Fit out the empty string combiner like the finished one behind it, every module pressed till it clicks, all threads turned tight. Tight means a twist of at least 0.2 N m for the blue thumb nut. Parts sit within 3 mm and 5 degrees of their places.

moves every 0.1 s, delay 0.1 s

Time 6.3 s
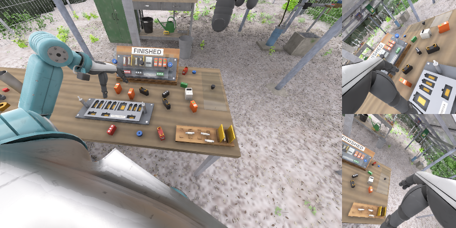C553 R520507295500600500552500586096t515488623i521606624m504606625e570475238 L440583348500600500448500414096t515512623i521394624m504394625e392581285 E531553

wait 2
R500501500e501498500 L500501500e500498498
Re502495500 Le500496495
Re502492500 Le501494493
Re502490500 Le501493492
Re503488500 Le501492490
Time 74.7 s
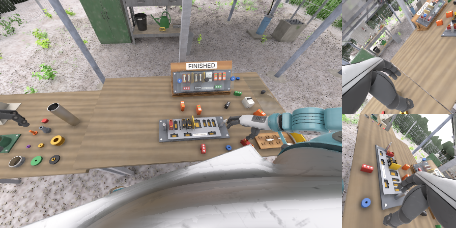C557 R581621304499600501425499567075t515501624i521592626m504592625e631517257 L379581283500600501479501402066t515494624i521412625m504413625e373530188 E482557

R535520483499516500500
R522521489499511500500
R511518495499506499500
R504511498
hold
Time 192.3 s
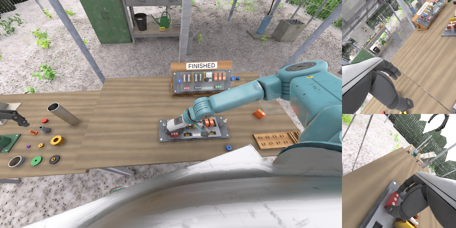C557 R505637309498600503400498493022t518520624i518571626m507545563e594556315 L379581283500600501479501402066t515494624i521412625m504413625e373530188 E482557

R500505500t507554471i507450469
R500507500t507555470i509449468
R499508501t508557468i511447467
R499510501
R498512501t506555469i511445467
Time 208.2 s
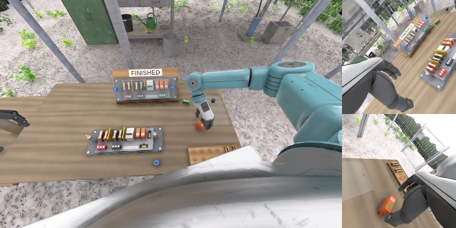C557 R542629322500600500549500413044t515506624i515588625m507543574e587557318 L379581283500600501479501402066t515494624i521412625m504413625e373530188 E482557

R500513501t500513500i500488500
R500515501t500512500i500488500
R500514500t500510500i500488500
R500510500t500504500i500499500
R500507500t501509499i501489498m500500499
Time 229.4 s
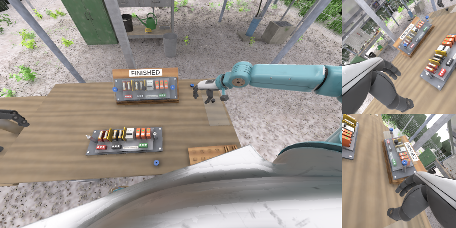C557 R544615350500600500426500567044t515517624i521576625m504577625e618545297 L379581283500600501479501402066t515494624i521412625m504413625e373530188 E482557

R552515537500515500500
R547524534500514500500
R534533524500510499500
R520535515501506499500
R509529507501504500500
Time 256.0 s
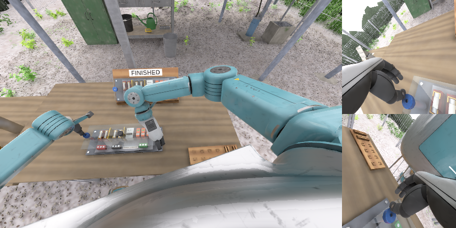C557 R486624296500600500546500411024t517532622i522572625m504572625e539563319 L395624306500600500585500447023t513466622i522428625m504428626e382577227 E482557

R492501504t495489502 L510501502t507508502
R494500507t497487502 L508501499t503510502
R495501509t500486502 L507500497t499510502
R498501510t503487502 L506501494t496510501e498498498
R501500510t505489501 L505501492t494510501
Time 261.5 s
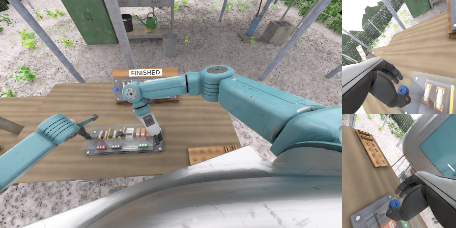C557 R484624302500600500547500412041t516515625i522572625m504572625e537562319 L400624302500600500585500447041t514484624i522428625m504428626e382578227 E482557

R508500498t501510499 L491499497t499490499
R508500496t501511499 L489499499t499489499
R506500493t501512499 L489499502t500488499
R504500491t499512499 L490499505t502487499
R501500490 L493499508t505487499
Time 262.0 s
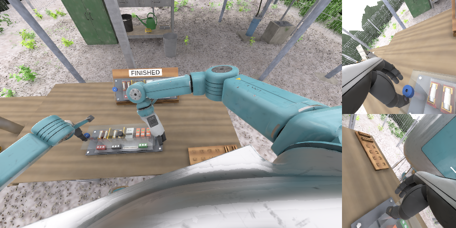C557 R487624301500600500547500411037t520520625i522572625m504572625e540562320 L396624301500600499585500447039t510482624i522428625m504428626e381576224 E482557

R498500491t495506499 L495499510t507488499
R495500492t494503499 L499499511t509490499
R493500493t493500499 L503500511t510495500
R492500495t492496500 L506501509t509501501
R490500498t492493501 L507501506t507505501
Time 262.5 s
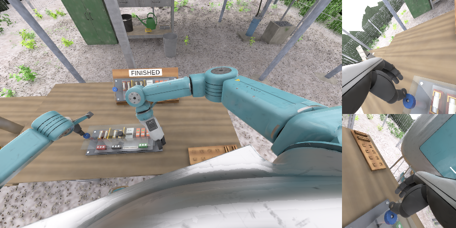C557 R486624297500600500547500412026t518531623i522572625m504572625e540563319 L395624306500600500585500447024t515467623i522428625m504428626e381576227 E482557

R490501502t493490501e490496499 L508501504t504508502
R491501505t495487501 L509501502t502511502
R493501507t498485502 L509502499t500512502
R495501509t501485502 L509502496t498512501
R498500510t504487502 L508502493t496512501
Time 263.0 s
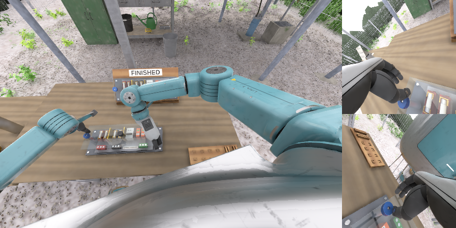C557 R482624297500600500547500412033t508524623i522572625m504572625e536562318 L398624307500600501585500447030t522473624i522428625m504428626e383578229 E482557

R501500509t506491501 L505501492t494510501
R504500508t507496501 L501501491t493507500
R505500507t506500500 L499500491t493504500
R506500504t505503500 L496500492t493501500
R507500502t503505500 L494500494t493498500
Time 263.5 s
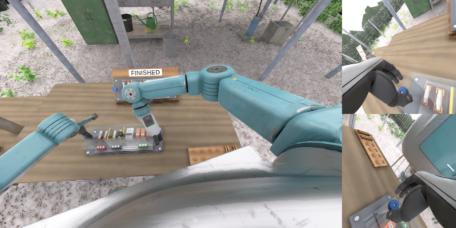C557 R484624301500600500547500412044t515513625i522572625m504572625e536562319 L400624303500600500585500447043t517486625i522428625m504428626e383578227 E482557

R508500499t501506500 L492500497t496496499
R508500497t501507500 L491500499t498494499
R506500494t500509500 L491500501t499492499
R504500492t499509499 L492500504t501490499
R501500491t498509499 L493499507t502489499
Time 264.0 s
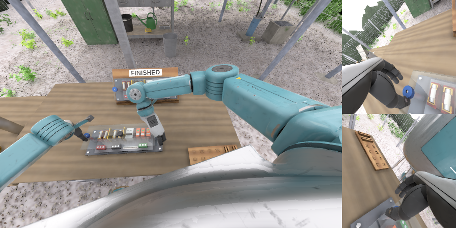C557 R487624301500600500547500412041t519516625i522572625m504572625e540562320 L396624302500600500585500447043t510486624i522428625m504428626e381576224 E482557

R498500490t496509499 L495499509t505488499e499497505
R495500491t494508499 L498499510t507487500
R493501492t492506499 L501499511t511488500
R490501494t490503499 L506500510t512492500
R489500497t489498500 L508500509t512498500
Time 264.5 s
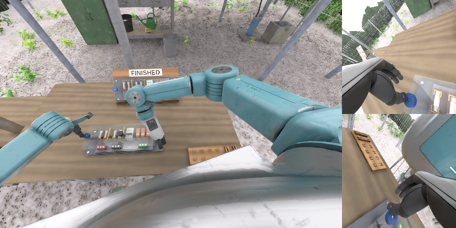C557 R487624297500600500546500411028t521529623i522572625m504572625e540563320 L394624305499600500585500447028t510471623i522428625m504428626e381576226 E482557

R489500501t490493501 L509501505t509504501
R490501504t493489501 L510502502t505507501
R492501507t496487502 L509502499t501508502
R495501509t500486502 L507501496t498509502
R498501509t503487502 L506501494t496509502
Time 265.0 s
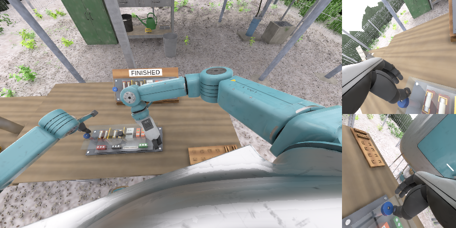C557 R482624297500600500547500412031t508526623i522572625m504572625e536563318 L399624307500600500585500447030t522473624i522428625m504428626e383578230 E482557

R501500509t505490501 L504500493t495507501
R503500509t507494501 L501500492t494506500
R505500507t508497501 L498500491t492504500
R507500504t506501500 L495500492t492502499
R508500501t505504500 L493500493t492500499
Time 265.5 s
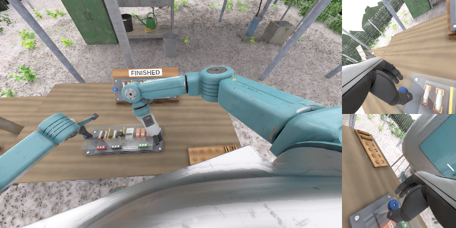C557 R483624301500600500547500412044t513513625i522572625m504572625e536562318 L400624303500600500585500447040t519483625i522428625m504428626e382578227 E482557

R507500499t503506500 L491500496t493497499
R506500497t502506500 L490500499t495494499
R506500494t501508499 L490500502t496492499
R505500492t500509499 L491499504t499490499
R502500491t499510499 L492499507t500488499
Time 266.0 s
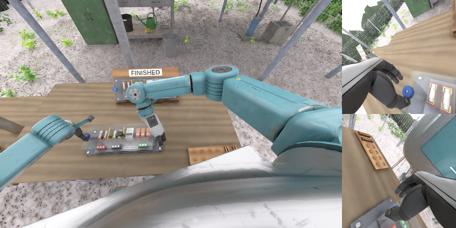C557 R487624300500600500547500412042t519514625i522572625m504572625e540563320 L397624302500600500585499447044t510487624i522428625m504428626e381576225 E482557

R498500491t497510499e498498500 L493499509t503486499
R495500492t495509499 L496499510t506485499
R492500493t493506499 L498499511t509484499
R490500494t491504499 L501498512t512482499
R489501498t490499500 L503498512t515480499
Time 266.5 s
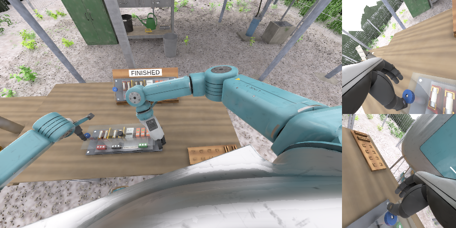C557 R486624297500600500546500411029t520528623i522572625m504573625e540563320 L395625304500600499584499446044t503487623i522428625m504428626e381577227 E482557

R489501502t491495501 L505498512t519479499
R490501505t493491501 L507498511t522478498
R493501508t497490501 L508498509t525477498
R496501510t500490501 L509498508t528477497
R499501511t502492501 L509498506t530478497
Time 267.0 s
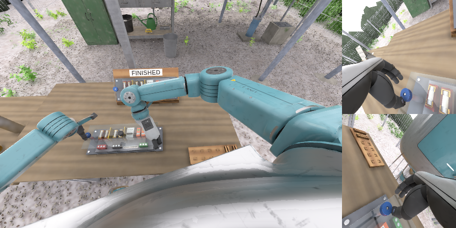C557 R482624298500600500547500412034t509523624i522572625m504572625e536563319 L398625304499600498584500446038t501481623i522428625m504428626e383578228 E482557

R501501511t504495501 L508498505t531480496
R504501510t505496501 L506498504t533482496
R506501509t506499500 L505498503
R507501510t506501500 L506498502t530486495
R505501512t507503500 L508499501t528489495
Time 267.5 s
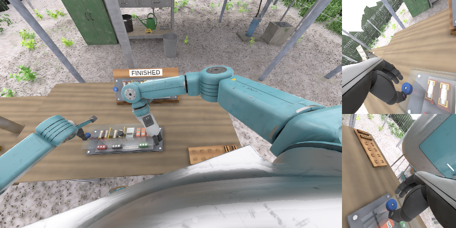C557 R483624302500600500547500412042t511515624i522572625m504572625e536562319 L399625301499600498584500446028t511471623i522428625m504428626e382578226 E482557

R499501510t505505500 L512499504t526492496
R493501507t502504500 L515498508t523495497e504504509
R494501504t499503500 L510499509t520495497
R497500502t498502500 L502501503t500504501
Lt486512504
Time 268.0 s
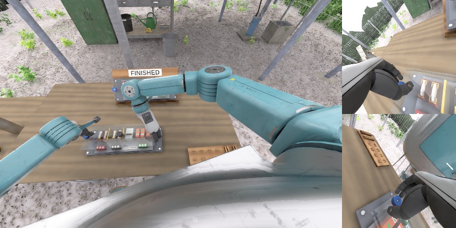C557 R482624305500600500547500412036t517521624i522572625m504572625e534562318 L403624300500600500585500447022t537466620i522428625m504428626e382578226 E482557

Rt498500500 Lt483512504
Rt499500500 Lt486508502
Lt490503500
R500500500t500505500i500496500m500495500 L500499500t494494500i499505500m500506500
Rt500511500i500490500m500490500 Lt497488500i499511500m500512500
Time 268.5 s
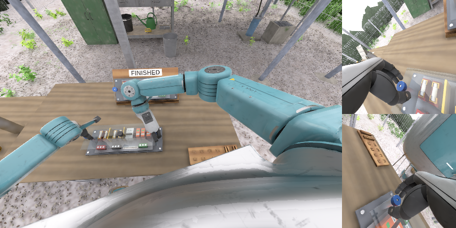C557 R482624305500600500547500412035t515521624i522572625m504572625e534562318 L403624301500600500585500447035t517478624i522428625m504428626e383578226 E482557

Rt500512500i500489500m500489500 Lt499489500i500512500m500513500
Rt500503500i499497500m500498500 Lt500496499i500503499m500502499
R500501500t501506498i499498499m500500499 L500501500t501488496i500506498m500502498
Rt502515495i499492497m500498499 Lt502479492i499511495m500505496
Rt503523491i499486495m500494497 Lt502478492i499513495m500507497
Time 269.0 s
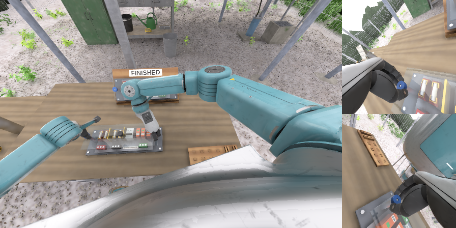C557 R482624305500600500547500412019t515530624i521564625m504564624e534562318 L403624301500600500585500447017t515469624i521437625m504437625e383578227 E482557

Rm500495498 Lt502482493i499511496m500506497
Rt503522492i500485495m500494498 Lt502480493i499512496
hold
R500500499500510500500 L499500500500511500500t502482494i500510497
R500500499500529500500m501496499e524503506 L499500500500529500500t502479492i500512496
R501500500500543500500 L499500500500542500500
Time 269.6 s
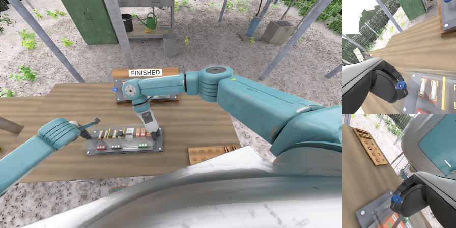C557 R482625305500600500537500407015t514531624i522563625m504561624e535562318 L403625301500600500578500438016t516469624i521438624m504438624e382578225 E482557

R501500500499547500500 L499500500500547500500i499511496m501505498
R500500500499548500500 L499500501501549500500
R499500500500548500500t508522492m500494497e546504502 L500500501500549500500
R499500500500546501500 L500500501500547500500
R499500500500543501500t511522492m500493497 L500500501501543499500e492475501
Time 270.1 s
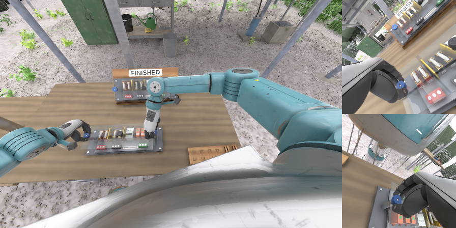C557 R482624305500600500454501411015t509532623i523561624m504563624e556565321 L403624300499600499505499400015t516468623i521438624m504438624e373562213 E482557

R499500500499538500500 L499500501501538499500e494478508
R499500500499528500500t514522493 L499499502501527499500
R499500501500519501500 L500499502501518500500
R498500502500514500500 L500499502501514500500
R498500502500512500500 L500499502500513500500
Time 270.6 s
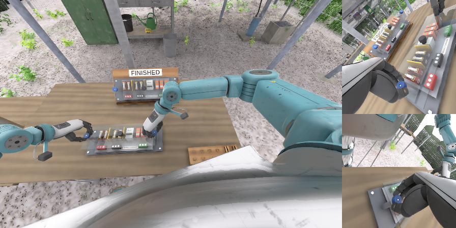C557 R482625305500600500416500446014t512532623i523560624m504563624e571565320 L403625300499600500455500411015t518468623i521438624m504438624e370554215 E482557

R498500502500512500500 L500500502500512500500t498480492
R500500501500496500500 L500500500500496500500
Rt511522492i497489496
R499500501
hold
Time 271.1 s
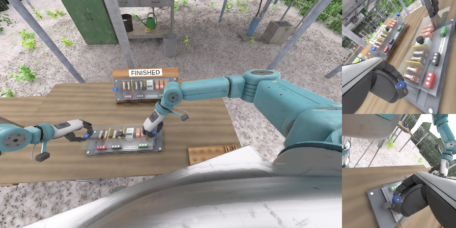C557 R482625304500600499415500448014t514532624i522561624m504563624e572565320 L403625300499600500452500412015t517468623i521437624m504437624e370554215 E482557

Lt498480493i499512496
Rt505512496i499493497m500495498
R498500501t500501500i500499500m500499500 L500500502
Rt500499500i500501500m500501500 L499500502500507500500
R498501502t500499500i500502500m500502500 L499500502500521500500
Rt501499500i500502500m500503500 L499500502500533500500
Rt500499500i500502500m500503500 L500500502500541500500
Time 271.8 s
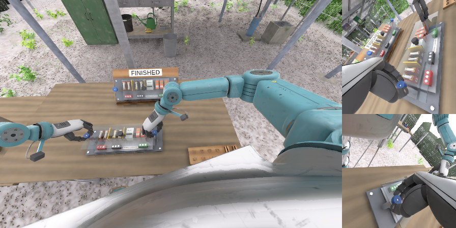C557 R482625305500600500414500448020t514529624i522563625m503564624e571566320 L403625300499600500436499423015t518468623i521437624m504438624e371555217 E482557

Rt501495499i499506500m500504500 L500500502500543500500t495480493
Rt501494500i499507501 L500500502500534500500
R500501500t501496500i499508501m501503501 L500500502500523500500t492481492i500513495m500504499
Ri499507501 L501500501500518500500
R500500500 L500500500500495500500t489481492
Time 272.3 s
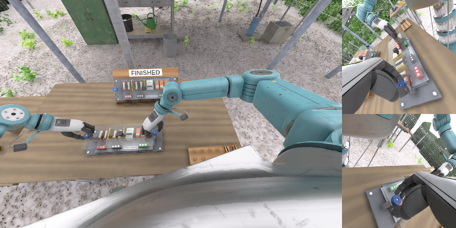C557 R482625305500600500414500448031t515524624i521570625m504569625e571566320 L402625300499600500405499470014t521467623i521437624m504439624e373559228 E482557

hold
hold
R500501501i500498500
Ri500496500
Lt494489496i499508498m501503499
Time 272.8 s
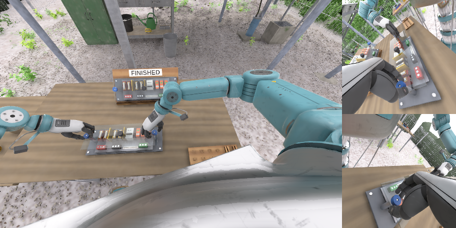C557 R482624305500600500414500448033t515523624i521573626m504570625e571565320 L403625300499600500407499462014t518467623i521437624m504438625e373559226 E482557

R500500500i500496500 L500499502t499498500i500501500m500501500
L500499503t500501500i500499500m500499500
R501501500 L500500503t500501500i500499500m500498500
R501502500 L500501503501501499500t498501500i500498500m500497500
Lt498502500i500497500m500497500
